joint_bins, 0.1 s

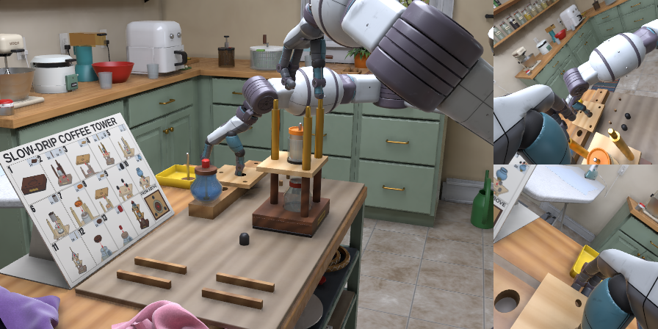R joints 129 20 -91 75 67 -69 52, 942 29 63, -7 -1 -100, 99 13 -7, 61, tips 22 17 153, 34 99 155, 9 99 154. L joints -5 124 72 115 105 -66 29, 651 162 354, 2 0 -100, -86 51 -2, 86, tips 21 5 154, 29 -122 156, 7 -79 143. Torso joints 276. Base. Camera 158 1355 559, 45 -84 -30, -88 -47 0

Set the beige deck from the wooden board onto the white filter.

128 128 128 128 128 128 128 99 128 128 128 128 128 128 128 128 128 128 128 128 128 128 128 128 254 128 128 128 129 128 128 128 128 128 128 128 128 128
